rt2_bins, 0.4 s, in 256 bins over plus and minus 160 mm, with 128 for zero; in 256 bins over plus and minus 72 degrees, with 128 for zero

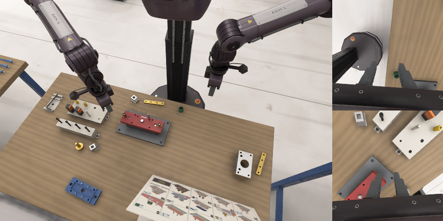R 485 -232 144, 0 0 -100, -75 -67 0, 26. L 340 203 172, 0 0 -100, 99 -13 0, 46. Base. Camera 858 110 857, -48 -11 -87, -17 98 -3

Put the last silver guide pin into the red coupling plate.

0 129 57 113 128 128 105 194 128 128 128 128 128 128 149 128 128 128
